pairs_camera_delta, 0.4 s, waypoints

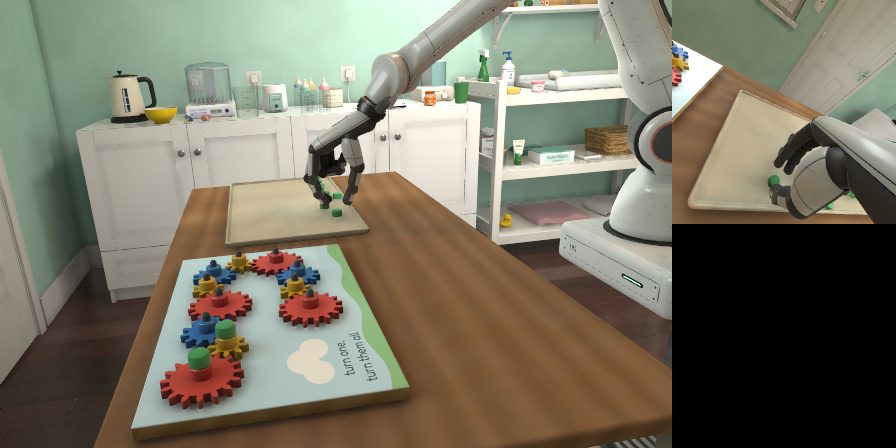R 1 -61 1131, 5 95 31, -98 -1 20, 26, tips 21 42 176, 34 90 178, 9 90 178, -14 57 94, -31 55 84. Base. Camera 348, -5 -95 -31

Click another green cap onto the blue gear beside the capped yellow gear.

position x=+0 y=+17 z=+9 thumb thumb_x=+0 thumb_y=+0 thumb_z=+0 index index_x=+0 index_y=+0 index_z=+0 middle middle_x=+0 middle_y=-1 middle_z=+0 ring ring_x=+0 ring_y=+1 ring_z=+0 little little_x=+0 little_y=+0 little_z=+0 | base forward=+0 left=+0 turn_left=+0.0
